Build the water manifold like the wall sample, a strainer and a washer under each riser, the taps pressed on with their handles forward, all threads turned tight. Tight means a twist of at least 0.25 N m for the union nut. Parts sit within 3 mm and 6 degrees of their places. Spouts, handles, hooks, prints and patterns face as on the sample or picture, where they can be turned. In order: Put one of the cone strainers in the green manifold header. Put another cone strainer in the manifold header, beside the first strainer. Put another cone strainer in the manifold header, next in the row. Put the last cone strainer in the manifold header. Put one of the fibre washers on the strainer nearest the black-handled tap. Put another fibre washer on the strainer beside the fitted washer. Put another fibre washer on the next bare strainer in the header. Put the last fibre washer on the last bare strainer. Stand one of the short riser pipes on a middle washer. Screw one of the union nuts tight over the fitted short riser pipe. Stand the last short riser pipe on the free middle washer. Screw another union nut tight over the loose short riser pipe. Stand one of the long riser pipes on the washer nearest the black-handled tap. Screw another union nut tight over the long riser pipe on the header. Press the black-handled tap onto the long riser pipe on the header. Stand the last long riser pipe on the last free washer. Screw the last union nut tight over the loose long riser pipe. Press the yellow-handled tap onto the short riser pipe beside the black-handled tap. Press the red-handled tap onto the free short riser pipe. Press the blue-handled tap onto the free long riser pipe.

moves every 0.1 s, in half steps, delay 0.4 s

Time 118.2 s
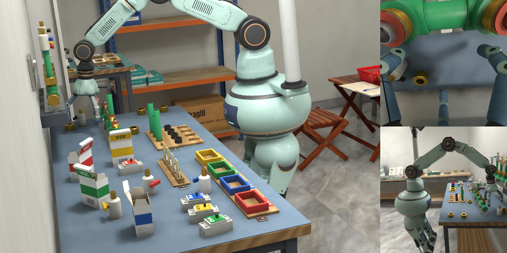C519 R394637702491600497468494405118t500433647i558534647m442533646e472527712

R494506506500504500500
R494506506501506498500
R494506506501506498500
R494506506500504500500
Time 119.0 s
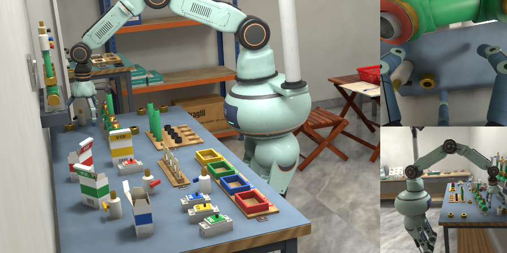C519 R392639705493600498460495409118t500433647i558534647m442533646e470531713

R498506501
R498506499
R496506499
R496506499
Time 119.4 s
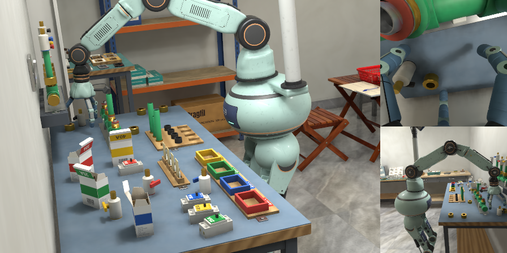C519 R390641707493600498457495410118t500433647i558534647m442533646e468534714

R498508499
R500510500
R500510500
R500512500
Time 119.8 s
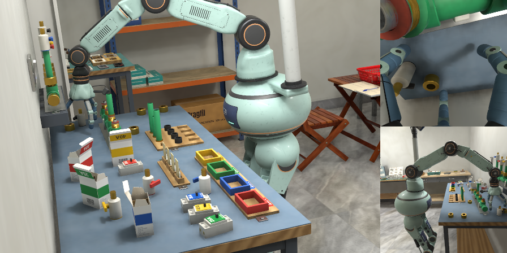C519 R389642707493600498456495410118t500433647i558534647m442533646e468535714

R500512500
R498510499
R498510499
R500508500
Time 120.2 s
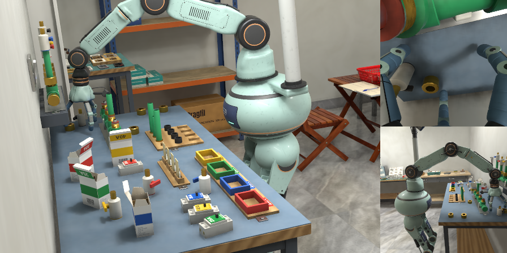C519 R389644707493600498456495410118t500433647i558534647m442533646e467536714

hold
hold
R500492500t500496500i503502500m497502500
R499484502t500485500i513507500m487508500
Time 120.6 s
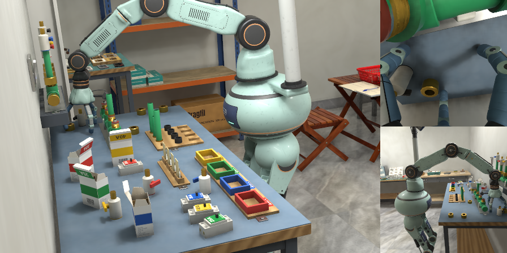C519 R389647707493600498456495410118t500433647i558534647m442533646e466538714

R500480506501500498500
R500478513501498498500m492504500
R498482520501494496500
R497486530501492496500
